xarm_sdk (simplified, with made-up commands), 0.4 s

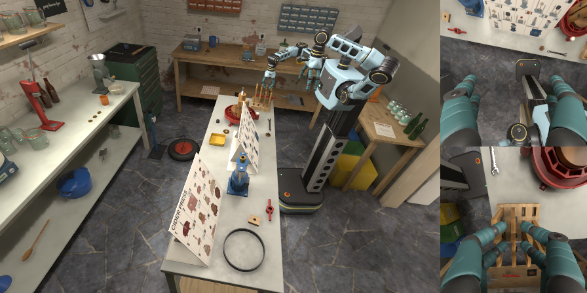R 396 -335 223, 1 0 -100, 97 -23 1, 21, tips 19 -18 131, 19 19 131, -19 19 131, -19 -19 131. L 358 254 538, 1 0 -100, 0 -100 0, 112, tips 19 66 131, 19 -66 131, -19 -66 131, -19 66 131. Base. Camera 869 1331 1022, -6 -75 -66, -100 3 6
right.set_servo_cartesian([395.7, -335.3, 222.5, 179.5, -0.3, 76.5])
right.set_gripper_position(159)
right.move_thumb(18.8, -18.5, 131.5)
right.move_index(18.6, 18.6, 130.9)
right.move_middle(-18.6, 18.9, 131.3)
right.move_ring(-18.6, -18.8, 131.0)
left.set_servo_cartesian([357.9, 253.5, 537.8, -179.8, -0.4, -0.1])
left.set_gripper_position(850)
left.move_thumb(18.6, 66.1, 131.1)
left.move_index(18.6, -66.1, 131.0)
left.move_middle(-18.6, -66.1, 131.0)
left.move_ring(-18.6, 66.1, 131.0)
base.move(0.0, 0.0, 0.0)

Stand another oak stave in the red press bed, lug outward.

right.set_servo_cartesian([405.3, -330.4, 220.2, 179.9, 0.1, 76.5])
right.set_gripper_position(162)
right.move_thumb(18.8, -18.5, 130.9)
right.move_index(18.6, 18.8, 131.2)
right.move_ring(-18.6, -19.6, 131.3)
left.set_servo_cartesian([370.6, 260.0, 532.6, -180.1, 0.2, 0.0])
left.move_ring(-18.6, 66.2, 131.0)
base.move(-8.1, -5.2, -0.1)
